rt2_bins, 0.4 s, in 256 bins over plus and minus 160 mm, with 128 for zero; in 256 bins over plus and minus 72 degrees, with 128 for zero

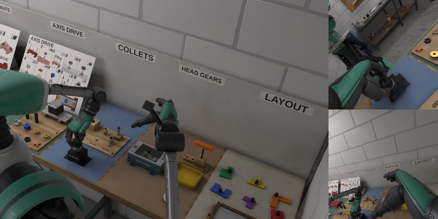R 432 -43 483, -4 85 -52, 94 21 27, 96, tips 15 -12 123, 21 106 124, 4 106 125, -13 107 122, -28 104 102. L 405 363 100, 1 1 -100, 98 18 1, 32, tips 15 -21 124, 24 -68 125, 6 -69 126, -10 -43 56, -22 -42 51. Base. Camera -178 -760 1148, 57 60 -57, 77 -63 10

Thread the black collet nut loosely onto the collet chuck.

0 128 128 128 128 128 128 0 128 128 128 128 128 128 128 128 128 128 128 128 128 128 128 127 127 127 128 128 131 206 128 140 130 128 124 129 127 123 130 128 128 128 128 128 128 128 128 128
